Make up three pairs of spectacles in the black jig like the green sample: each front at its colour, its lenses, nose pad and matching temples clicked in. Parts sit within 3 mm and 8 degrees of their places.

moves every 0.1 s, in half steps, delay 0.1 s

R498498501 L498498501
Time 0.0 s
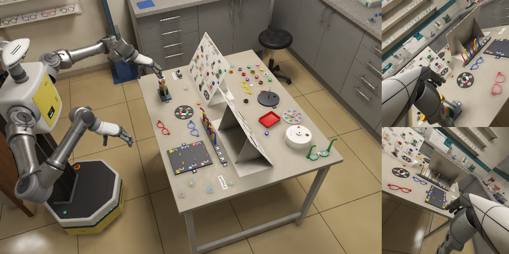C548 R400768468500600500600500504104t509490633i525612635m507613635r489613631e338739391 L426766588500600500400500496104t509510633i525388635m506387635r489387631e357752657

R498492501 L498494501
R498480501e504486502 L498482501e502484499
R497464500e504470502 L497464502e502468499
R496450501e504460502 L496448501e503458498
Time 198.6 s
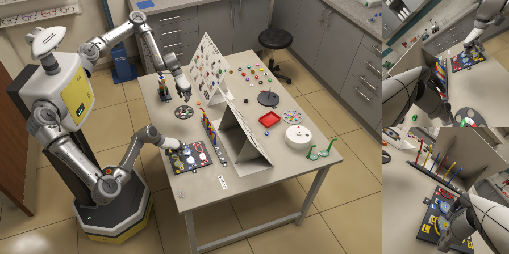C548 R462819486501600500600499510014t516529622i518572623m507548570r489546562e398767403 L475788560500600500440500580014t516471622i518428623m507453580r489456571e410713649

R496498498t500505499
Rt500505499
Rt500505499
Rt500505499
Rt500505498
R499504498501500502500t500505498
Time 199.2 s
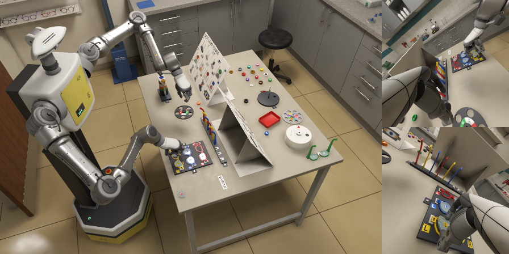C548 R462819486501600500600499510014t516529622i518572623m507548569r489546562e397767403 L475788560500600500440500580014t516471622i518428623m507453580r489456571e410713650

R499512498t500505499
R498514497t499504499
R496510498500498500500t499504499
R497504500t499505499
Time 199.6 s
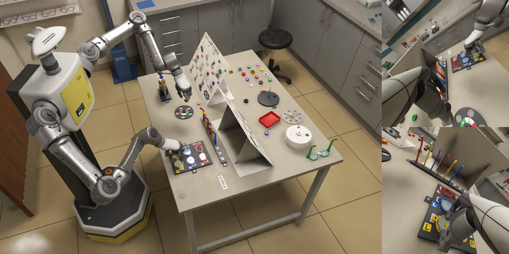C548 R462822486500600500600500510014t516529622i518572623m507548569r489546562e397768403 L475788560500600500440500580014t516471622i518428623m507453580r489456571e410713650

Rt499505499
Rt499505499
Rt499505498
Rt499505498
Rt499505499
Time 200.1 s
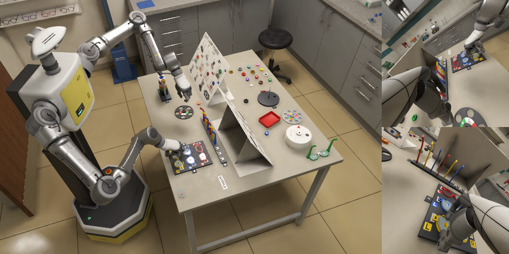C548 R462822486500600500599500510014t516529622i518572623m507548569r489546562e397768403 L475788560500600500440500580014t516471622i518428623m507453580r489456571e410713649

Rt499505499
Rt499505499
Rt499504499i500497500
Rt500501500i500499500
Rt500499500i500501500
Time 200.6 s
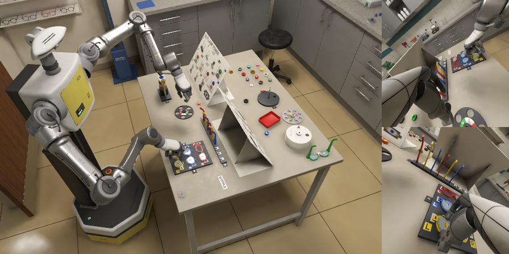C548 R462822486500600500599500510014t516529622i518572623m507548569r489546562e397768403 L475788560500600500440500580014t516471622i518428623m507453580r489456571e410713649

hold
Rt500499500i500501500
Rt500499500i500501500
Rt499497500i499504500
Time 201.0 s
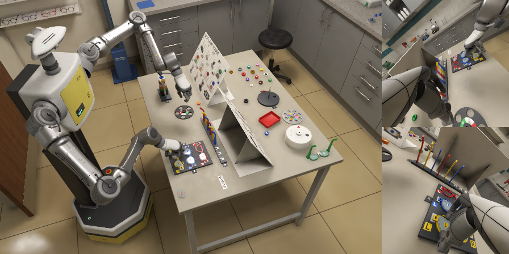C548 R462822486500600500599500510016t516528622i518573622m507548569r489546562e397768403 L475788560500600500440500580014t516471622i518428623m507453580r489456571e410713649

Rt499496500
Ri499504501
Rt500499500m500500501r500500501
Rm500499503r500499503
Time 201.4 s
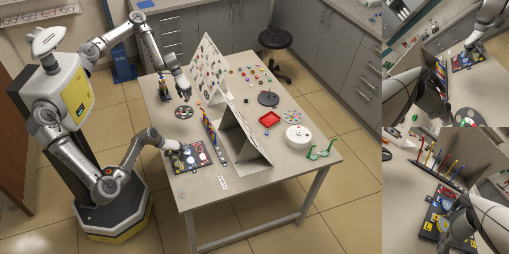C548 R462822486500600500599500510022t515524622i517576622m507548569r489546562e397768403 L475788560500600500440500580014t516471622i518428623m507453580r489456571e410713649

R499494498
R499488498m500500502
R499484498m500500502r500499501
R498486497m500500504r501499504
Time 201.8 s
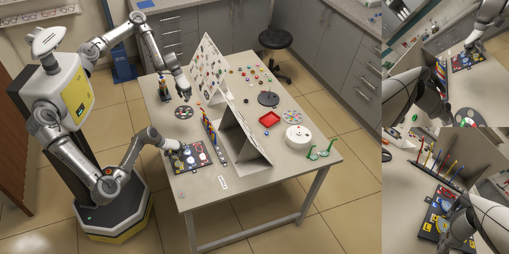C548 R462821486500600500599500511022t515524622i517577623m507547572r489545564e397768403 L475788560500600500440500580014t516471622i518428623m507453580r489456571e410713649

R498492497m500500506r501499505
R497496500m500500505r500499505
R497498500m500500504
Rr500500502
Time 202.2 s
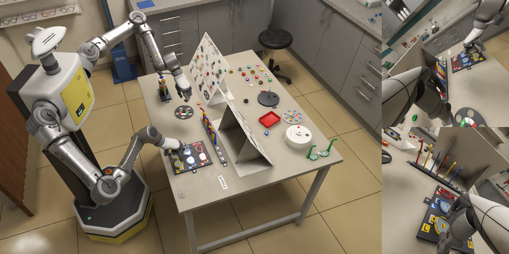C548 R462819486500600500599500510022t515524622i517577623m507547578r489543570e397767403 L475788560500600500440500580014t516471622i518428623m507453580r489456571e410713650

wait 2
Rt500503500i500497500
Rt501507500i501494500
Rt501510500i501491500
Rt501504500i501495500
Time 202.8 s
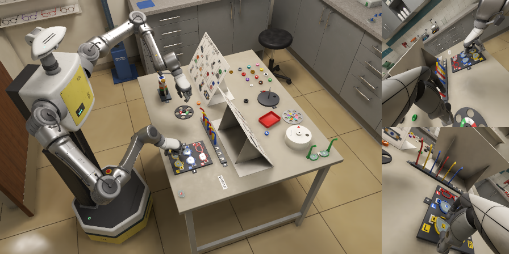C548 R462820486500600500599500510016t516528622i518573623m507547580r489544571e397767403 L475788560500600500440500580014t516471622i518428623m507453580r489456571e410713650

Rt500503499i500497499m500500499r500500499
Rt500501500i500500501m500500501r500500501
Rt500504501i500496501r500500501
Rm500500501r500500501
Rt500501500i500498499
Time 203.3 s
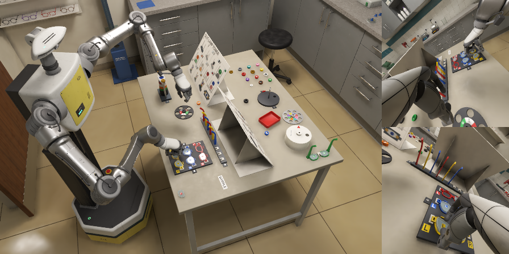C548 R462820486500600500599500510007t517534622i518568624m507547580r489544572e397767403 L475788560500600500440500580014t516471622i518428623m507453580r489456571e410713650

Rt501505498i501495498m500500498r500500498
Rt500501500i500498500m500501500r500500499
Rt500501500
Rr500500501
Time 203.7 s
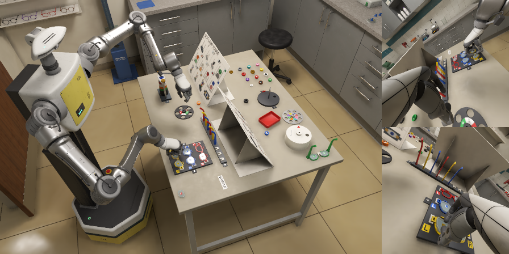C548 R462820486500600500599500510002t518538622i519564623m507547579r489544571e397767403 L475788560500600500440500580014t516471622i518428623m507453580r489456571e410713650

hold
R499500498
R499506498
R497510500
R496512498
R496514498
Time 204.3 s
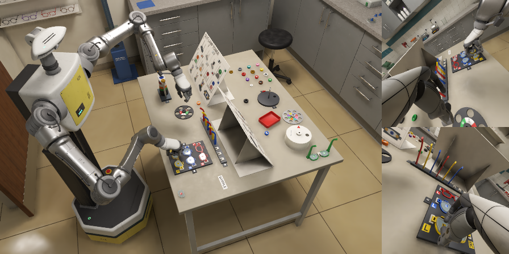C548 R462820486500600500599500510003t517537622i519564623m507547580r489544571e397768403 L475788560500600500440500580014t516471622i518428623m507453580r489456571e410713650

R496518498i500501501
R496522498
R494526499
R494526499t500503500i500498500m500500499r500500498
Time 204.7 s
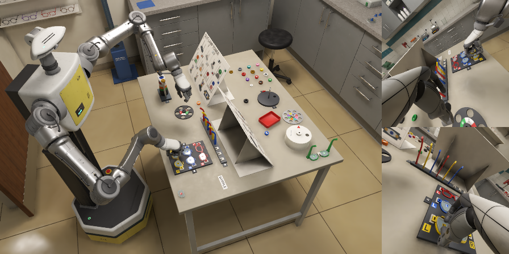C548 R462821486501600501599499510003t517536621i519564622m507547580r489544571e396768403 L474788560500600500440500580014t516471622i518428623m507453580r489456571e410713649

Rt500504500i500497500m500500496r500500497
Rt500504500r500500497
Rm500500497r500500497
Rt500504501m500500497r500500497
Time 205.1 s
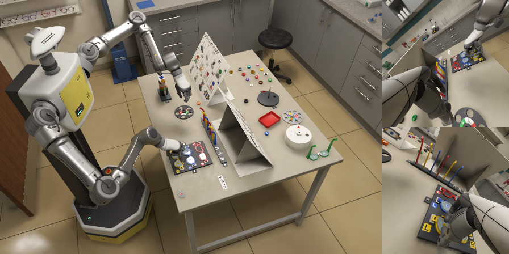C548 R462821486501600501599499510003t518536620i519564621m507548577r489544569e396769403 L474788560500600500441500580014t516471622i518428623m507453580r489456571e410714649

hold
Rt500504501m500500497r500500497
R494516499t500502501i500499501r500500498e504498502
R494500499t499496502i499505503m500500502r500500502
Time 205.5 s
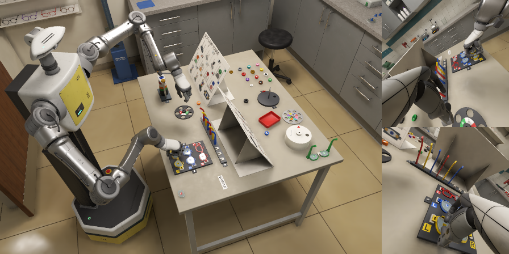C548 R462821486501600501599499510003t518536620i519564621m507548574r489544566e396769403 L474788560500600500440500580014t516471622i518428623m507453580r489456571e410714649

R496478495t498489502i498512503m500498504r500500506
R497450492t498486501i498514502m500499505r500500506
R502440469500498500500m500499504r500500504
R508456430500492500500t499495500m499501503
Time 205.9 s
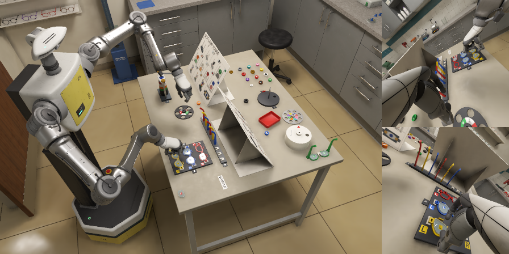C548 R462815485500600501599500511018t516526622i517575623m507546578r489544570e398766402 L475788561500600500440500580014t516471622i518428623m507453580r489456571e410714650

R514474401500490500500e468444425
R517482387500488500500e461438422
R518482388500488500500e458440429
R518484388500488500500e457444437
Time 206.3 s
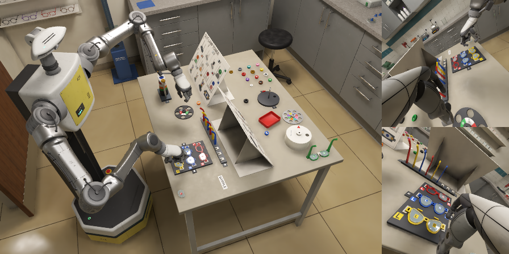C548 R466810465500600500598500518023t515523622i517578623m506547580r489544571e392755388 L475788560500600500440500580014t516471622i518428623m507453580r489456571e410713650

R516484389500490500500e457442444
R516484389500490500500e460442452
R517488391500490500500e463446460
R517498397500490500500e469454468
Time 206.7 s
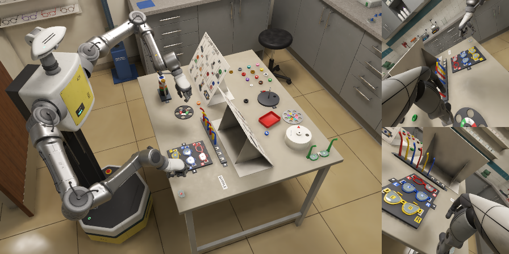C548 R470807442499600500597501526023t515523622i517578623m506547580r489544571e383743375 L475788560500600500440500580014t516471622i518428623m507453580r489456571e410713650

R513510422499492498500e482472481
R506524456
R501526484500498500500
R499514498
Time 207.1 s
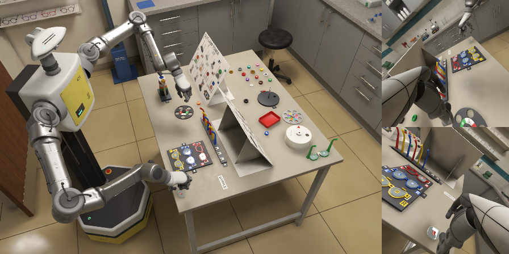C548 R472810428500600500595500531023t515523622i517578623m506547580r489544571e378737371 L475788560500600500440500580014t516471622i518428623m507453580r489456571e410714650

hold
hold
hold
R497500500
hold
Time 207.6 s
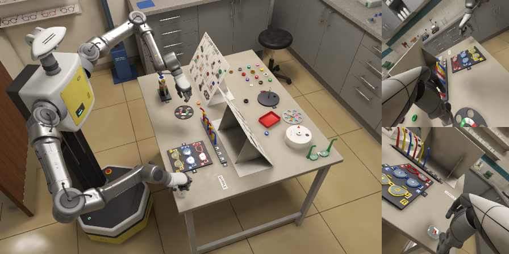C548 R472811428500600500595500531023t515523622i517578623m506547580r489544571e378738371 L475788560500600500440500580014t516471622i518428623m507453580r489456571e410713650

hold
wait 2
R498512501500498500500
R497530502502496499500
R496546501502494499500
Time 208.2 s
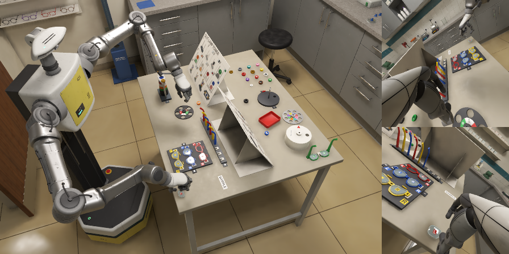C548 R472812428500600500595500531023t515523622i517578623m506547580r489544571e378738371 L475788560500600500440500580014t516471622i518428623m507453580r489456571e410713650

R494552499500494500500
R497546500
R497536500
R497524500
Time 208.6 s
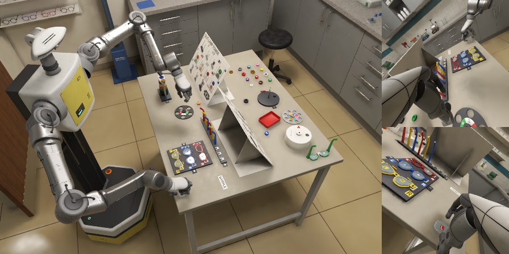C548 R472821429500600500594500535023t515523622i517578623m506547580r489544571e378744373 L475788560500600500440500580014t516471622i518428623m507453580r489456571e410713650

R497516502
hold
Ri500501501
hold
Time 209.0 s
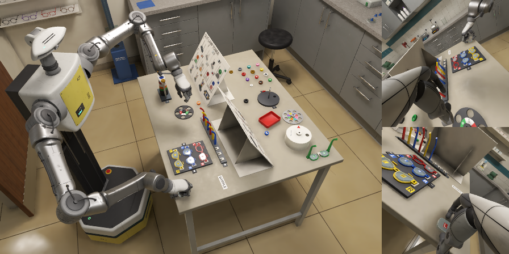C548 R472826428500600500594500535023t515523622i517577623m506547580r489544571e378746374 L475788560500600500440500580014t516471622i518428623m507453580r489456571e410713650

hold
Rt500504500i500498501
Rt501505500i501496501
hold
Rt501504501i501496501
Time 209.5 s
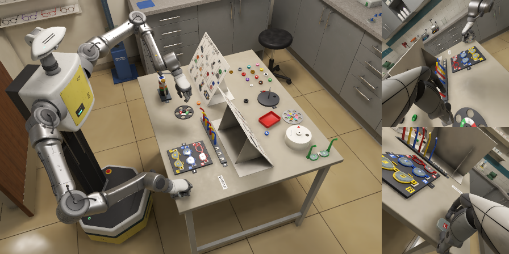C548 R472826429500600500594500535020t516526622i517576623m506547580r489544571e378747374 L475788560500600500440500580014t516471622i518428623m507453580r489456571e410714649

Rt501504501i500496501
Rt501504501i500496501
Rt501505500i500496500
Rt500502499i500499499
Rt500504498i500496498m501500498r500500498
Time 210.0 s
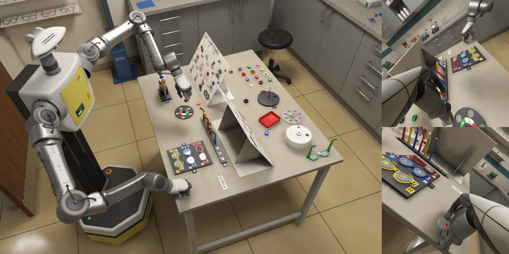C548 R472825429500600500594500535013t516530623i518573624m506547580r489544571e378747374 L475788560500600500440500580014t516471622i518428623m507453580r489456571e410714650

Rm501500496r500500497
R496504498t500504499r500500497
Rt500504500m500500497r500500497
Rt500504500m500500497r500500497
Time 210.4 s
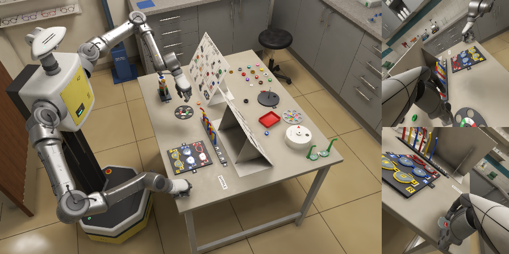C548 R472826429500600500594500535012t517531622i518572622m507547576r489544569e378747374 L475788560500600500440500580014t516471622i518428623m507453580r489456571e410714650

hold
Rm500500497r500500497
R496500498t500503499m500500497r500501497
R496494498
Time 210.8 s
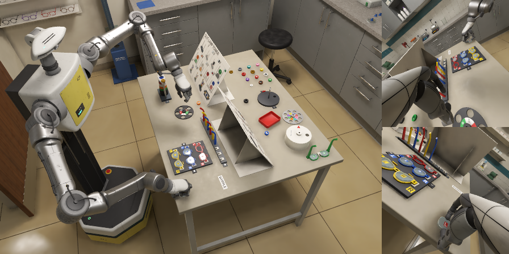C548 R472826429500600500594500535012t517532622i518572622m507547573r489544565e378747374 L475788560500600500440500580014t516471622i518428623m507453580r489456571e410714649

R496488498t500503499m500501498r500501498
R499482498
R497472500
R498458501
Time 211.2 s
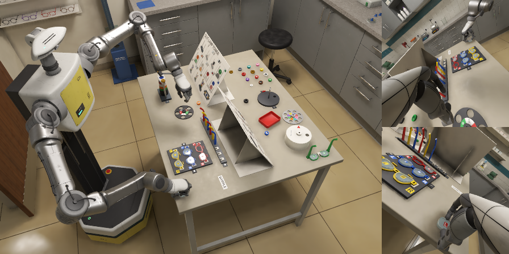C548 R472824428500600500594500535013t517531622i518572623m507548570r489545562e378745373 L475788560500600500440500580014t516471622i518428623m507453580r489456571e410713650

R491440501500502500500
R479428498500506500500
R462420498500514500500e475456476
R446414497500520500500e466452473
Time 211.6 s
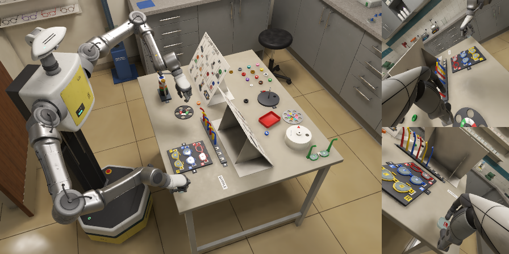C548 R470813428500600500594500533013t517531622i518572623m507548570r489545562e376739370 L475788560500600500440500580014t516471622i518428623m507453580r489456571e410713650

R439412497500522500500
R438416496501524502500t500504499i501495499m500500499r500501499
R448430496501520502500t500504499
R462450498500514503500t500504499
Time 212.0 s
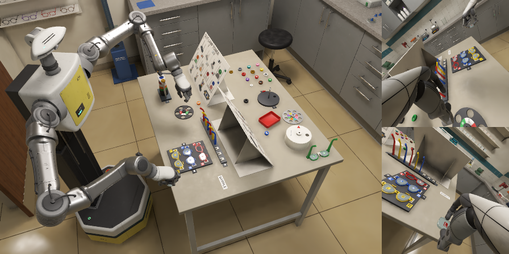C548 R460797428501600500598499520013t517531622i518572623m507548570r489545562e367729365 L475788560500600500440500580014t516471622i518428623m507453580r489456571e410713650

R477472499500508503500t499504499
Rt499504499
R497496500t499504499
Rt499504499
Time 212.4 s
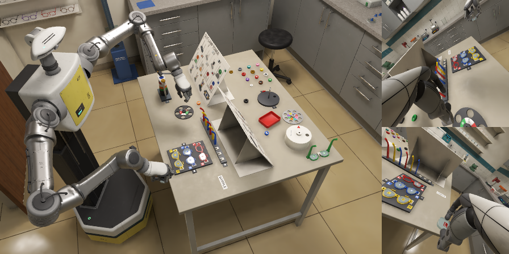C548 R454788427500600500599500511013t517531622i518572623m507548569r489546561e364725363 L475788560500600500440500580014t516471622i518428623m507453580r489456571e410713649

Rt499504499
Rt499504499 B500497502
Rt499504499 B501490508
Rt499504499 B502479518
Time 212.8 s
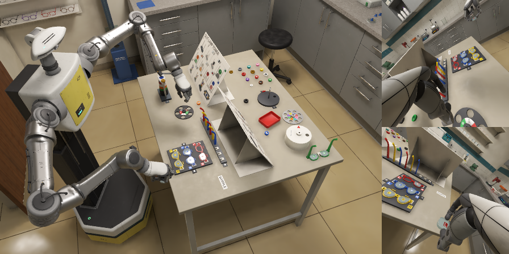C548 R454788427500600500599500511013t517531622i518572623m507548569r489546561e364725363 L475788560500600500440500580014t516471622i518428623m507453580r489456571e409713649

Rt499504499 B503467528
Rt499504499 B504457536
Rt499504499 B505448543
Rt499504499 B506441549
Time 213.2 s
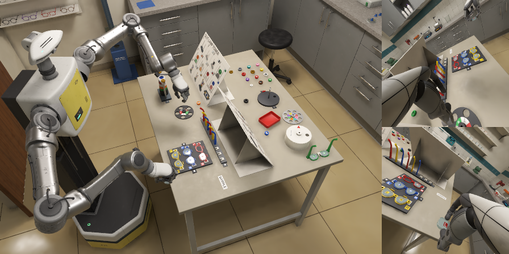C548 R459788425500600500598500518013t517531622i518572623m507548569r489546561e374725353 L470788559500600499435500576014t516471622i518428623m507453580r489456571e399714643

Rt499504499 B507436554
Rt499504499 B507433556
Rt499504499 B507432557
Rt499504499 B507432557
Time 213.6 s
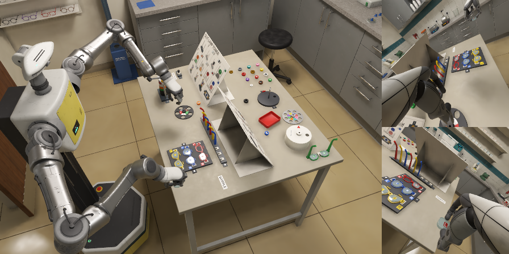C548 R471788420500600500594500533013t516531622i518572623m507548569r489546561e398725337 L461788554500600500424500565014t516471622i518428623m507453580r489456571e378714627

Rt499504499 B507435554
Rt499504499 B507440550
Rt499504499 B506447544
Rt499504499 B504456537
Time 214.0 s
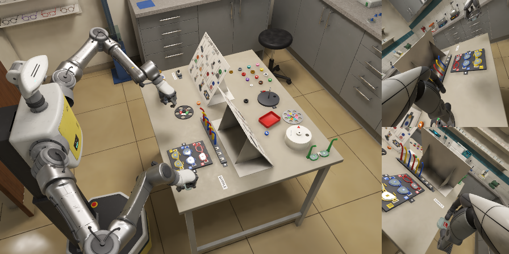C548 R483788416500600500588500547013t516531622i518572623m507548569r489546561e425725324 L453788548500600500415500552014t516471622i518428623m507453580r489456571e360714607

Rt499504499 B503465529
Rt499504499 B502476520
Rt499504499 B501488510
Rt499504499
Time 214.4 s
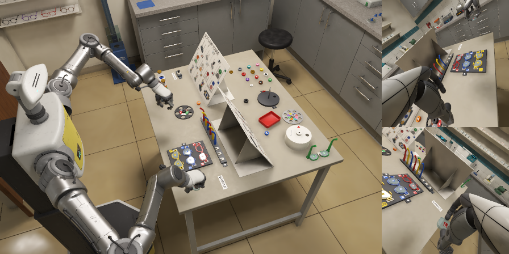C548 R491788416500600500583500555013t516531622i518572623m507548569r489546561e441725318 L449788544500600500410500544014t516471622i518428623m507453580r489456571e350713594

Rt499504499
Rt499504499
Rt499504499
Rt499504499
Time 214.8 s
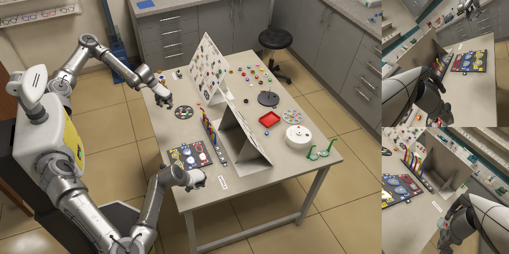C548 R491788417500600500583500556013t516531622i518572623m507548569r489546561e441725318 L449788544500600500410500544014t516471622i518428623m507453580r489456571e350713593

Rt499504499
Rt499504499
Rt499504499
Rt499504499
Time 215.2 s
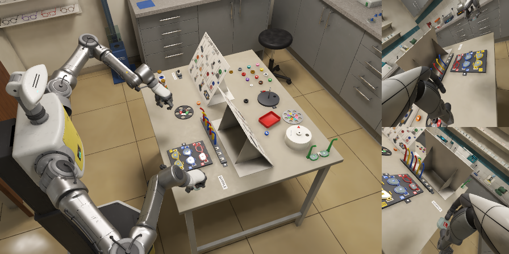C548 R491788416500600500583500555013t516531622i518572623m507548569r489546561e441725318 L449788544500600500410500544014t516471622i518428623m507453580r489456571e350713593

Rt499504499
R498500504t499504499
R498504518500502500500t499504499
R499510540500504500500t499504499
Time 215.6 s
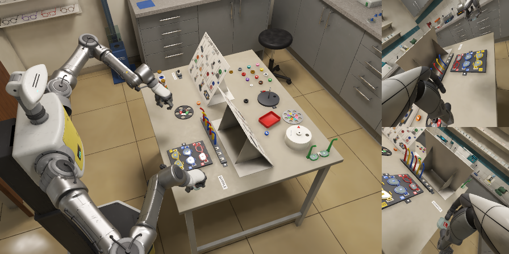C548 R491788417500600500583500555013t516531622i518572623m507548569r489546561e441725318 L449788544500600500410500544014t516471622i518428623m507453580r489456571e350713593

R500520572500506500500t499504499
R502526595500508500500t499504499
R503530609499510498500t499504499
R502530612499510498500t499504499e552562613
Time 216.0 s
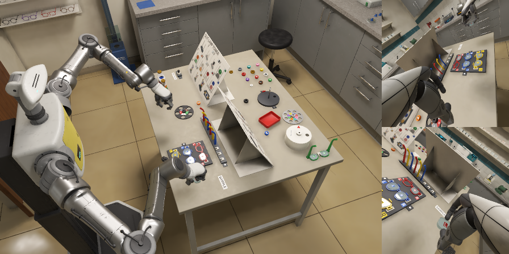C548 R492791427499600500585500553013t516531622i518572623m507548569r489546561e449735329 L449788544500600500410500544014t516471622i518428623m507453580r489456571e350714593

R500530613500510497500t499504499e545554613
R499530612502510499500t499504499e535550613
R499530612502510499500t499504499e527548619
R501530610500510497500t499504499e520542619
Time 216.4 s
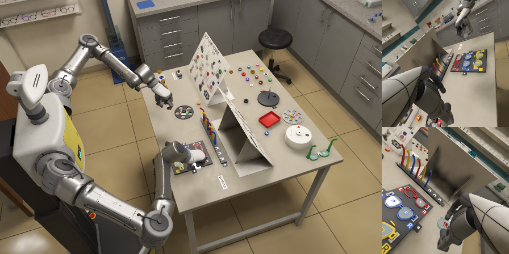C548 R493798450499600500589501546013t516531622i518572623m507548569r489546561e458746352 L449788544500600500410500544014t516471622i518428623m507453580r489456571e350714593

R503530609500510497500t499504499e514536621
R503530609502510499500t499504499e506532621
R500530609502510499500t499504499e498528623
R501532603500510497500t499504499e491524617
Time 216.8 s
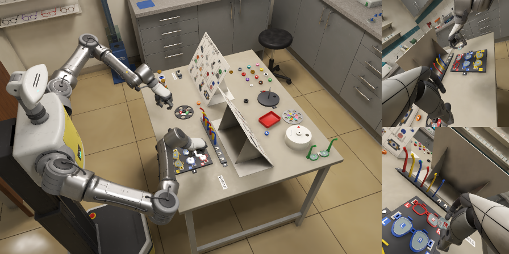C548 R493806477499600500592501539013t516531622i518572623m507548569r489546561e462754377 L449788544500600500410500544014t516471622i518428623m507453580r489456571e350714593

R501540586500508497500t499504499e484524601
R500546562502506499500t499504499e481524576
R501544532502504499500t499504499e482522543
R500534507t499504499e488518518
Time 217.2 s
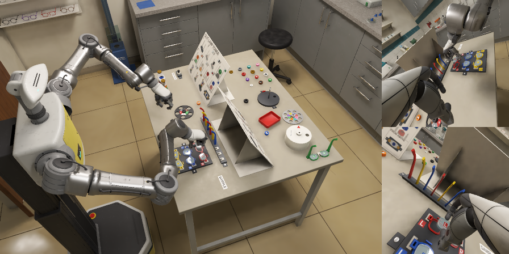C548 R494814496499600499594501533013t516531622i518572623m507548569r489546561e459758398 L449788544500600500410500544014t516471622i518428623m507453580r489456571e350713593

R499518496t499504499
Rt499504499
R499498498502500499500t499504499
Rt499504499
